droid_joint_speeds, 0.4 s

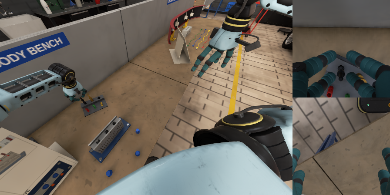R joints 34 121 -15 116 -57 98 105, 314 -421 328, 0 0 -100, 0 100 0, 112, tips 19 -66 131, 19 66 131, -19 66 131, -19 -66 131. L joints 94 21 -109 63 -99 70 -13, 646 175 94, 30 18 -94, 51 -86 0, 13, tips 19 15 131, 19 -15 131, -19 -16 131, -19 16 131. Torso joints 696. Base. Camera 120 -35 568, 55 -27 -79, -45 -90 0

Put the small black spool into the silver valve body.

[0.00, 0.00, 0.00, 0.00, 0.00, 0.00, 0.00, 0.00, 0.000, 0.000, 0.000, 0.000, 0.000, 0.000, 0.000, 0.000, 0.000, 0.000, 0.000, 0.000, 0.00, 0.00, 0.00, 0.00, 0.00, 0.00, 0.00, 1.00, 0.000, -0.014, 0.000, 0.000, 0.015, 0.000, 0.000, 0.013, -0.001, 0.000, -0.017, -0.001, 0.000, 0.000, 0.000, 0.000]
